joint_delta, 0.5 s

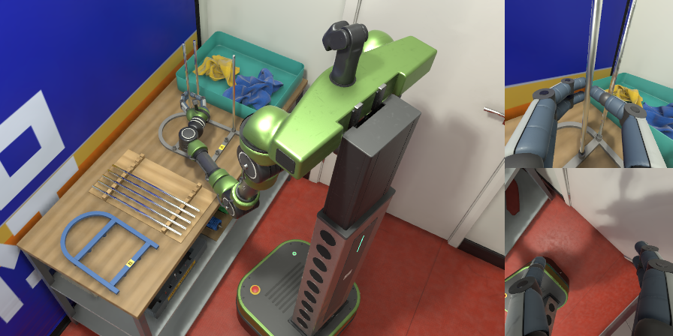R joints 79 1 94 27 -111 41, 206 -594 785, 8 -24 -97, -46 -87 18, 126, tips 0 -75 146, 12 74 147, -12 74 147. L joints -10 12 81 88 -54 4, 706 -12 1009, 91 -41 -2, -41 -91 0, 3, tips 0 9 143, 12 -11 146, -12 -11 146. Torso joints 658. Base. Camera -480 871 2496, 41 -44 -80, -70 -71 3

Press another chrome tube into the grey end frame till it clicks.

L497502478521505462497t500474484i500529483m500529484 B500500500
